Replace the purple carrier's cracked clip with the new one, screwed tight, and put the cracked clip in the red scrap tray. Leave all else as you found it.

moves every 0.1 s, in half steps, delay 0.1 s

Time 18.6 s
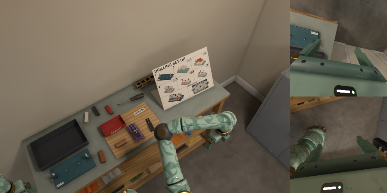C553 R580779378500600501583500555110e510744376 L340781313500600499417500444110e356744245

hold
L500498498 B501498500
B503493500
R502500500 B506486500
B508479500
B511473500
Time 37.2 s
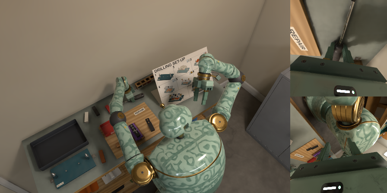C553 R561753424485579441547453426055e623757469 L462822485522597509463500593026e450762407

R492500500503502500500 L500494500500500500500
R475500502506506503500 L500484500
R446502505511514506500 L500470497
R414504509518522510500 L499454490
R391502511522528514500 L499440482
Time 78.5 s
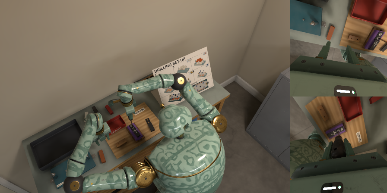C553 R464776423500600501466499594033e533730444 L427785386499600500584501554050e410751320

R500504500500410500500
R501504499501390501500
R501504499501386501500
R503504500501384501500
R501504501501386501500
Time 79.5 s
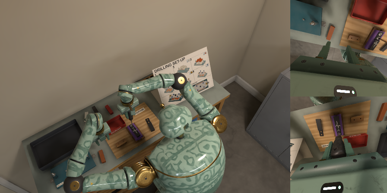C553 R465776423500600501425500434033e533730444 L428785387499600500584501554050e410751320

R500504503501386501500
R499504501500386500500
R499504501500386500500
R500504500500386503500
R500504500500386503500
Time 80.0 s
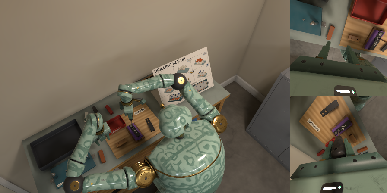C553 R465776424500600501522501403033e533730444 L427785387499600500584501554050e410751320

R499504501500386503500
R499504501500384500500
R499504501501384501500
R500504500501386501500
R500504500501386501500
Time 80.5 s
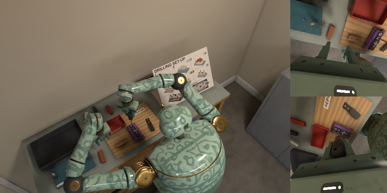C553 R465776424500600501596500474033e533730444 L427785386499600500584501554050e410751320

R499504499500394500500
R499504499500432500500
R500504500
hold
hold
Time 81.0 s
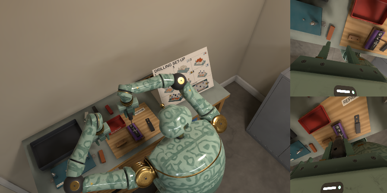C553 R464776424500600501594500533033e533730444 L428785386499600500584501554050e410751320

R500494500500498500500
R500486500500500500500
R496486507500512500500
R491494514500526500500
R490500518500540500500
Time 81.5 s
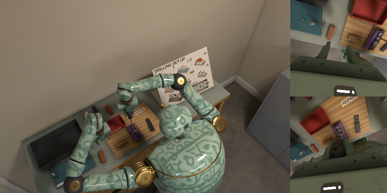C553 R464774425500600501596500527033e533730443 L428785387499600500584501554050e410751320

R490502518500552500500
R494502511500556500500
R500500503500558500500
R501500499500558500500
R501502499500554500500
